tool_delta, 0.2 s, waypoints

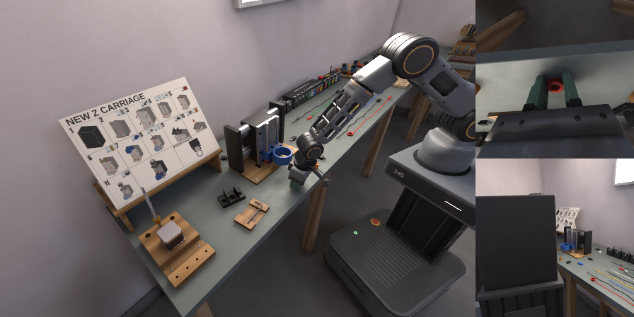R 180 622 631, -12 99 9, -63 0 -78, 28. Base. Camera 637, -5 61 79, 100 8 0

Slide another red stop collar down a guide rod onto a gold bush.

R497500488500500500497 B500500500
